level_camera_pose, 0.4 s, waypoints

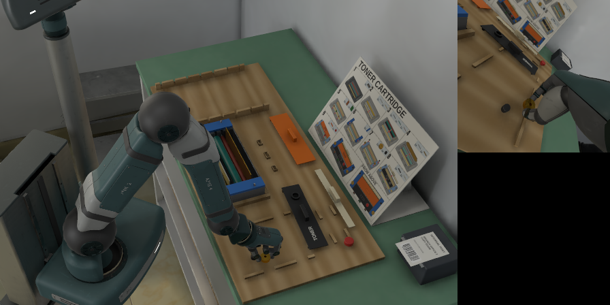R 92 1329 946, 1 100 0, 97 -1 25, 10, tips 15 30 124, 15 65 125, 6 45 63. Base. Camera 1386, 0 71 71, 100 0 0
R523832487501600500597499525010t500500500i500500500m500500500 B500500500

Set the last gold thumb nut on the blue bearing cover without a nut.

R505823522501600500581499559000t501514496i502487496
